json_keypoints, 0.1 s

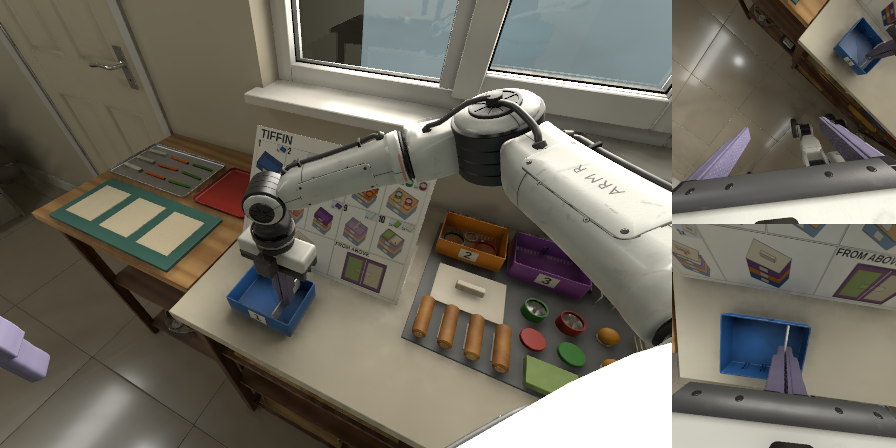R 497 -78 51, 0 1 -100, -76 -65 -1, 2. L 362 251 295, 0 0 -100, 0 -100 0, 128. Base. Head -24 44. Camera 145 -33 585, 66 -29 -69, -41 -91 0
{"right": {"points": [496.2, -79.0, 171.1, 504.9, -71.0, 51.2, 488.6, -85.1, 51.0]}, "left": {"points": [361.9, 250.9, 414.9, 362.0, 177.0, 294.8, 361.9, 325.0, 294.9]}, "base": [0.0, 0.0, 0.000], "head": [-0.418, 0.769]}

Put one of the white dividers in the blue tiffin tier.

{"right": {"points": [496.2, -78.8, 156.8, 504.4, -71.4, 36.8, 489.0, -84.7, 36.7]}, "left": {"points": [362.3, 251.1, 414.6, 362.3, 177.2, 294.6, 362.3, 325.2, 294.7]}, "base": [0.1, 0.0, 0.000], "head": [-0.416, 0.768]}
